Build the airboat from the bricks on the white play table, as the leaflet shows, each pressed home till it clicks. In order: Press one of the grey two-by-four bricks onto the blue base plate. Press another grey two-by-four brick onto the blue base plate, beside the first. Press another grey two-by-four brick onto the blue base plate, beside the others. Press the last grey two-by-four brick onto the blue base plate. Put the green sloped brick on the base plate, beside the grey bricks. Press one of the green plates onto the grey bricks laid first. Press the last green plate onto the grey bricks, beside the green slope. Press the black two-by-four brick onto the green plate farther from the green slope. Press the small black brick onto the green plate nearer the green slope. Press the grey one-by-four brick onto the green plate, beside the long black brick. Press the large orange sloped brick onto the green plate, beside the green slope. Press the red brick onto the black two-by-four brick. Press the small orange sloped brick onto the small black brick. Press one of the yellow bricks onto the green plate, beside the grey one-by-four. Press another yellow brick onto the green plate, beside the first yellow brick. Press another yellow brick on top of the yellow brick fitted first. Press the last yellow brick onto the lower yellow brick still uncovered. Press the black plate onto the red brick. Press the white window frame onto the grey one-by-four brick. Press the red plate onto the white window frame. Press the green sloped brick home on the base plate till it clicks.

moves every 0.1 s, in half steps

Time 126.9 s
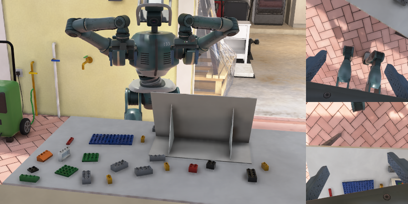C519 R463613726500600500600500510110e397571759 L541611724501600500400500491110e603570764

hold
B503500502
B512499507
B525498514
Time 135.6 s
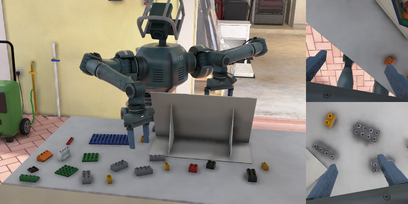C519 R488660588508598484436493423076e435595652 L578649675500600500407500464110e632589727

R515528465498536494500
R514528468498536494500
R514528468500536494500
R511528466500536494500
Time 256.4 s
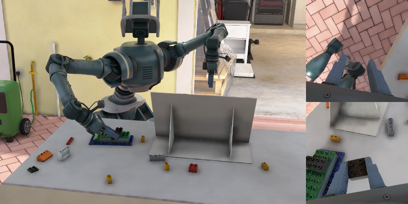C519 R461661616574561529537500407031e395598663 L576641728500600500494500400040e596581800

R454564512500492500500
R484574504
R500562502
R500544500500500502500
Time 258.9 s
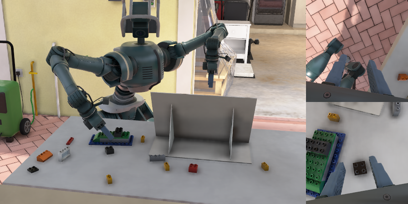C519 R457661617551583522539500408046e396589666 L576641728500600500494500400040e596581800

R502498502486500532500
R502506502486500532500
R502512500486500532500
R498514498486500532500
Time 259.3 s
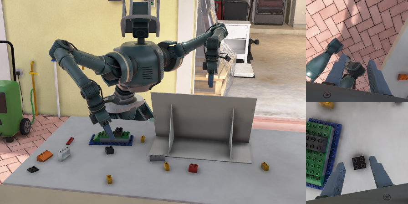C519 R457662617529595513539500408046e400582666 L576641728500600500494500400040e596581800

R496516498486502532500e536464492
R494516498486502530500e542462490
R492520498486500528500
R494524498488500524500
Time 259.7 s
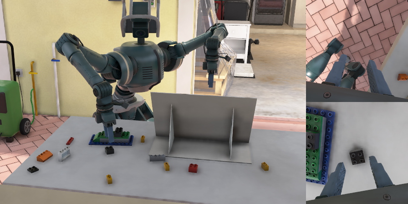C519 R456666616507600503539500408046e409575664 L576641728500600500494500400040e596581800

R496530498494500514500
R498530498
R498520500
R500506500500500500500
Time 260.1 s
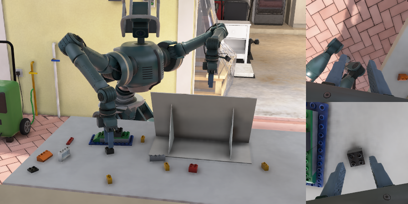C519 R455671616500600500539500408046e412575661 L576641728500600500494500400040e596581800

hold
hold
R500522502
R500542504
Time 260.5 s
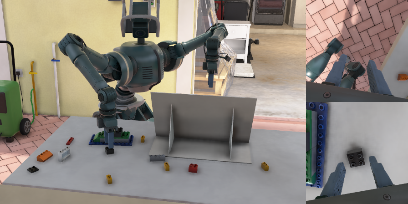C519 R455671616500600500539500408046e412576660 L576641728500600500494500400040e596581800

R500542504
R500524500
R500510500
hold
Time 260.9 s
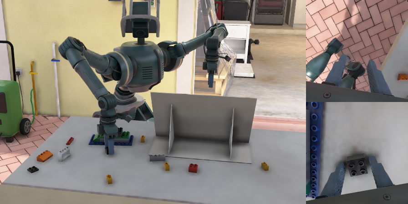C519 R455679617500600500539500408046e412579658 L576641728500600500494500400040e596581800

hold
R500500500500502500460
R500500500500502500460
R500500500500500500460
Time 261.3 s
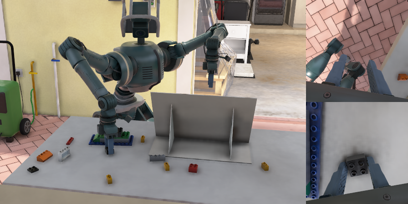C519 R455679617500600500538500408034e413579658 L576641728500600500494500400040e596581800

R500500500500500500466
hold
hold
R500496500
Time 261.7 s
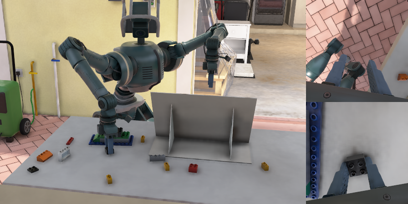C519 R455679617500600500538500408031e413579658 L576641728500600500494500400040e596581800

R500480500500504500500
R500460502500510500500
R500438512500518500500
R500426524500522500500
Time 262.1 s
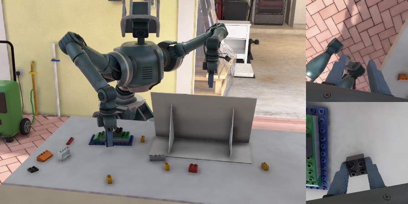C519 R455669618500600500529500404031e412574662 L576641728500600500494500400040e596581800

R500430546500524500500
R499446566502526500500
R499470580502526500500e471478556
R499492584502526500500e452506545
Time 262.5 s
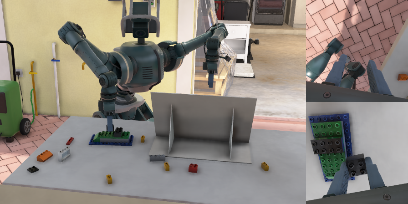C519 R455660633501600500510500401031e409565674 L576641728500600500494500400040e596582800

R499506578500522500500e458512534
R499510564500518502500e472510524
R498516544502514502500e482512510
R498520524502510500500e488512500
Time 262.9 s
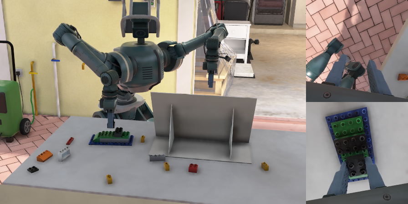C519 R454662645500600500498500400031e402567680 L576641728500600500494500400040e596582800

R500514510e494506498
R500504504500502500500e498502498
hold
R500500500
R500502500
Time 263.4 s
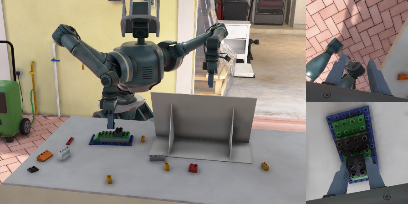C519 R454663646500600500496500400031e401568679 L576641728500600500494500400040e596581800

R500510500500500498500
R498518502498500498500
R500522502
R500520500
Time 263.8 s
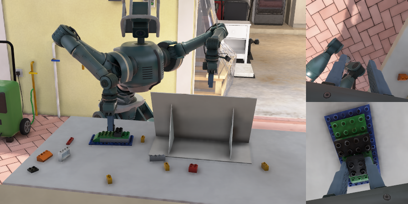C519 R454666646501600499496499400031e401569678 L576641728500600500494500400040e596581800

R502518500
R500516500
R500514500
R500512500
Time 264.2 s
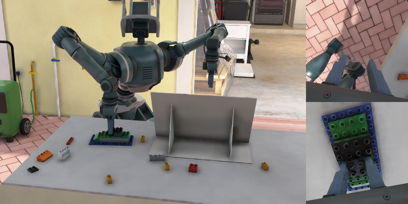C519 R454670646501600499496499400031e402570676 L576641728500600500494500400040e596581800

R500510500
R500514500
R500520500
R500518500
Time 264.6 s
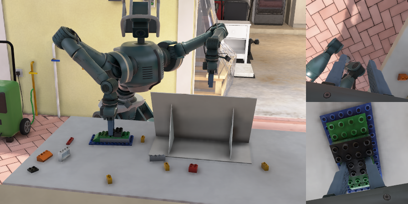C519 R455671646501600499496499400031e403570674 L576641728500600500494500400040e596581800

R500508500
R500500500
R500496502
R500496500500500498500
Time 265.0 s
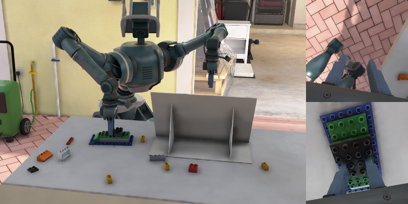C519 R455671646501600499496499400031e402570675 L576641728500600500494500400040e596582800

hold
hold
hold
R500500500
R500502500500500500510
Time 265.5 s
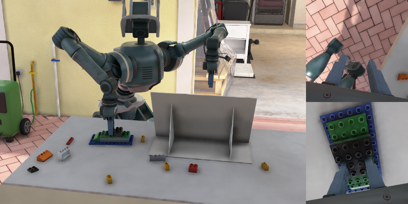C519 R455671646501600499496499400031e402570675 L576641728500600500494500400040e596581800

R500502500500500500509
hold
hold
R500498500
R500478500500502500500
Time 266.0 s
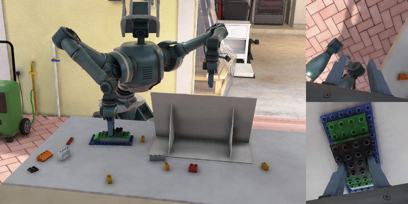C519 R455671646501600499496499400040e402570675 L576641728500600500494500400040e596581800

R504456496500506500500
R516454480500516500500
R530468462500528500500
R538482454502536500500
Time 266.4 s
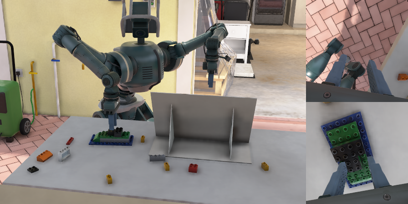C519 R458663642501600499484499401040e403569676 L576641728500600500494500400040e596581800

R541490450502538500537e536504454
R543496448500538500500
R543498448500536500500
R541498446500536500500
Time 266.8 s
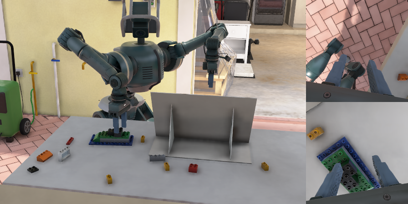C519 R466661632501600500461500408057e411570666 L576641728500600500494500400040e596581800

R541500446500536500500
R543502448500536500500
R543500450500536500500
R543500450500536500500
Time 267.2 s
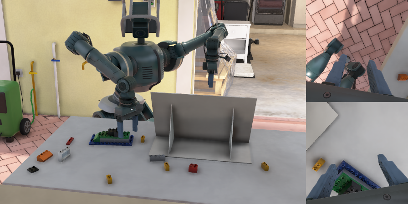C519 R476661619500600500435500424077e421572657 L576641728500600500494500400040e596581800

R545500450498536498500e560498475
R547500451498536498500
R550498453498536500500
R550498457500534500500
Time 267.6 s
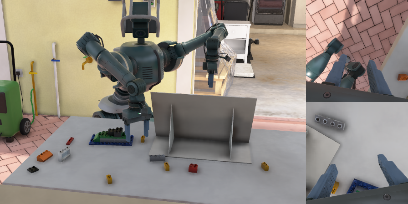C519 R487661609500600500417500444077e435572652 L576641728500600500494500400040e596582800

R554500459500536500500e558514477
R556504463500536500500e554522477
R556510465498536500500e550530477
R550522471498534500500e546534478
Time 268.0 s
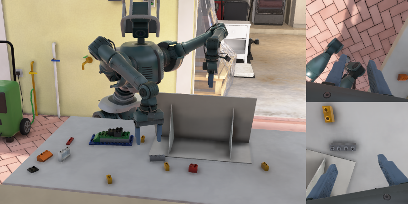C519 R497662602500600500406500465077e447577647 L576641728500600500494500400040e596582800

R542534476500534500500
R526536484500528498500
R512532492498520498500
R502518498498510500500
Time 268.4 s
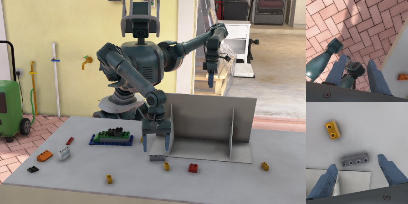C519 R505669598500600500401500489077e455582644 L576641728500600500494500400040e596582800

hold
R500502500
hold
R500500502502500500500
R502492510512500500500
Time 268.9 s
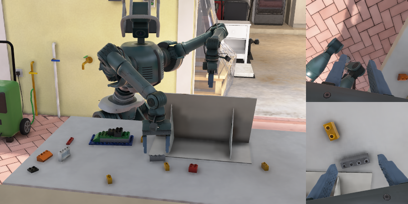C519 R505670598500600501400500490077e456583644 L576641728500600500494500400040e596582800

R506490516524498502500
R506500516528498504500
R504514514526498504500
R502514508516500500500
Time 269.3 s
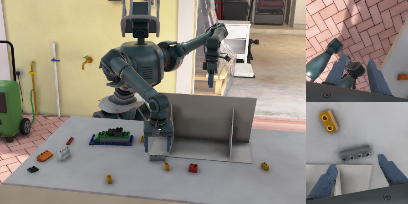C519 R506671601498598520401500489077e459588641 L576641728500600500494500400040e596582800

hold
R500500500500500500500
hold
R500504500
R500522500
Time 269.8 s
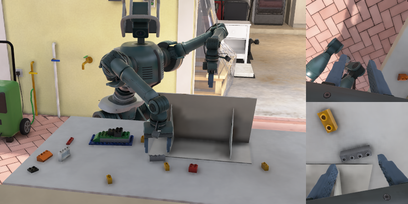C519 R506671601498598521401500489077e460590641 L576641728500600500494500400040e596582800

R500538500
R500538500
R500524500
R500510500
